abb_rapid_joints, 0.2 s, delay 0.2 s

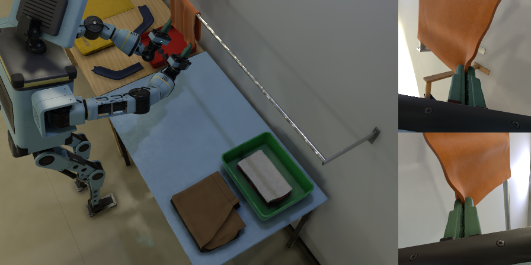R joints 93 11 -111 52 -60 -85 52, 717 -125 355, 68 -1 74, -74 2 68, 3. L joints 95 4 -119 47 -52 -86 53, 718 79 352, 69 -2 73, 73 0 -69, 3. Torso joints 467. Base. Camera 36 -1345 1730, 28 47 -84, 86 -52 -1
T_ROB_R: MoveAbsJ [92.8,11.0,-110.7,52.0,-60.0,-85.3,51.5], vmax, fine, tool0;
T_ROB_R: g_MoveTo 2.7;
T_ROB_L: MoveAbsJ [95.0,3.6,-118.5,46.9,-51.9,-86.3,53.1], vmax, fine, tool0;
T_ROB_L: g_MoveTo 2.7;
Set_torso [467.0];
Set_base [0.0,0.0,0.0];

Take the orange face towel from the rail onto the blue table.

T_ROB_R: MoveAbsJ [95.6,21.2,-109.4,77.7,-54.0,-85.5,37.6], vmax, fine, tool0;
T_ROB_R: g_MoveTo 0.3;
T_ROB_L: MoveAbsJ [100.6,13.1,-119.1,73.5,-45.3,-89.2,40.8], vmax, fine, tool0;
T_ROB_L: g_MoveTo 0.0;
Set_base [0.1,0.0,0.0];
